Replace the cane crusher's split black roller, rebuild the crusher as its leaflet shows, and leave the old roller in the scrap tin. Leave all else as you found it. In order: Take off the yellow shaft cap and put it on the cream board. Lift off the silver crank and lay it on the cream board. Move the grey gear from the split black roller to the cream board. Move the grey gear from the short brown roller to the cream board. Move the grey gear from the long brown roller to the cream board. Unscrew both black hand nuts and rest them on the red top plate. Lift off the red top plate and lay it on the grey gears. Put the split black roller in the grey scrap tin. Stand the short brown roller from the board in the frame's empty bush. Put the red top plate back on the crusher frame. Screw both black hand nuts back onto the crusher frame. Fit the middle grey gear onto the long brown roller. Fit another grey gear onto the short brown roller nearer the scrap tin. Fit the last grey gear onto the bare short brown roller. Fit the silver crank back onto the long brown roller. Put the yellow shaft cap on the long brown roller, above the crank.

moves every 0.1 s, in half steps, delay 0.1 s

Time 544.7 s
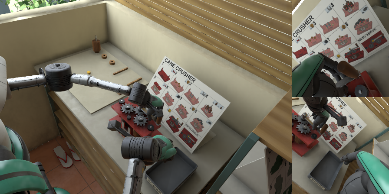C543 R519644336500600500565500576096t515488623i523606624m506606625r490540566l479539560e487622239 L524670405496600504427500431013t515470625i524441626m507441626r490459566l478461559e426632414

Lt502478492i498508496m499508495r500500497
Lt502478491i498510496m499510495r500500497l501500497
Lt502478492i499511496m499511495r500500497
Lt502479492r500500497l500500498
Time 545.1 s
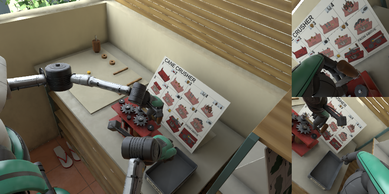C543 R520645336500600500565500576096t515488623i523606624m506606625r490540566l479539560e487622239 L524670405496600504427500431010t515466624i523441625m506441625r490460564l479461557e426632414

Lr500500497l500500498
L500496500496500497500r500500497l500500498
L500494500495498496500
L499492503494496494500r500499497l500499498
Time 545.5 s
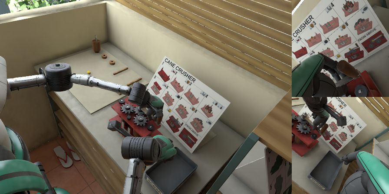C543 R520645336500600500565500576096t515488623i523606624m506606625r490540566l479539560e487622239 L524670405497600503427500431010t515467624i524441625m506441625r490460560l479460554e426632415

L500490504495496496500
L500492504496498497500
L500492500r499499498l500499498
L499490498
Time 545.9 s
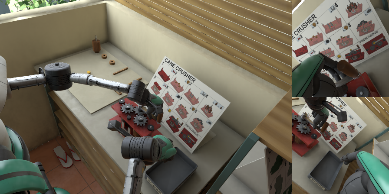C543 R519645336500600500565500576096t515488623i523606624m506606625r490540566l479539560e487622239 L524669406500600500429500430010t515467624i524441625m506441625r490459557l479459552e425632416

L496490497500502500500
L495490496500504500500
L495492496500506500500
L498492496500506500500
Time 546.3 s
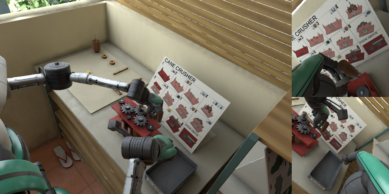C543 R520645336500600500565500576096t515488623i523606624m506606625r490540566l479539560e487622239 L523668405500600500428500431010t515467624i524441625m506441625r490458556l478459551e425632417

L499492498
L500492500
L501492502
L501492502500498500500
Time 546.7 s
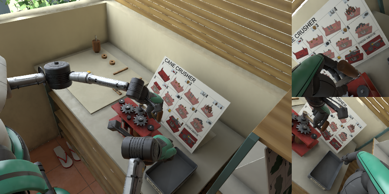C543 R520645336500600500565500576096t515488623i523606624m506606625r490540566l479539560e487622239 L523666405500600500426500433010t515467624i524441625m506441625r490458556l478459551e425632417

L501492502500496500500
L501492502500494500500
L501490502500494500500
L500490500
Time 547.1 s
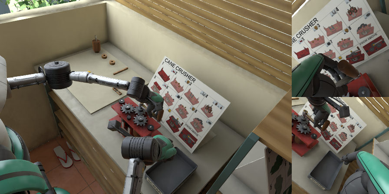C543 R520645336500600500565500576096t515488623i523606624m506606625r490540566l479539560e487622239 L524665405499600500428500431010t515467624i524441625m506441625r490458556l478459551e425631416

L500490500
L501492497
L501492497500502500500
L499490498
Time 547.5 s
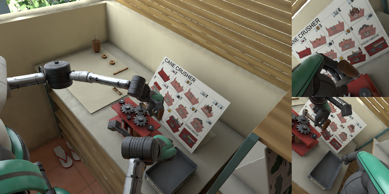C543 R519645336500600500565500576096t515488623i523606624m506606625r490540566l479539560e487622239 L524664405499600500429500430010t515467624i524441625m506441625r490458556l478459551e426630416

L497486499499504498500
hold
hold
L498498501
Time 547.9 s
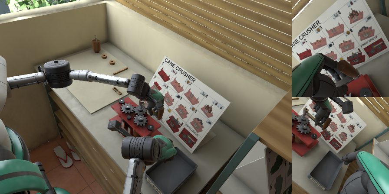C543 R520645336500600500565500576096t515488623i523606624m506606625r490540566l479539560e487622239 L524662405500600500427500431010t515467624i524441625m506441625r490458556l478459551e425630416

hold
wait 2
L500490500
L500482500
L500476500499500498500
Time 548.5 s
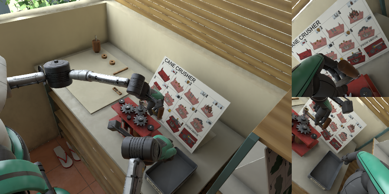C543 R520645336500600500565500576096t515488623i523606624m506606625r490540566l479539560e487622239 L524661405500600500427500431010t515467624i524441625m506441625r490458556l478459551e425629416

L497478499e497488504
L498484501e497488504
hold
hold
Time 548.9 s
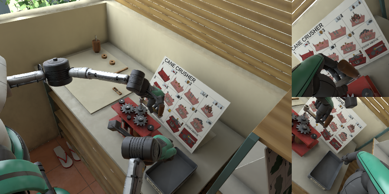C543 R520644336500600500565500576096t515488623i523606624m506606625r490540566l479539560e487622239 L523658405501600499427500431010t515467624i524441625m506441625r490458556l478459551e425627417

hold
hold
L490488510t501479492i497511496r500499500
L477482526
L458488552
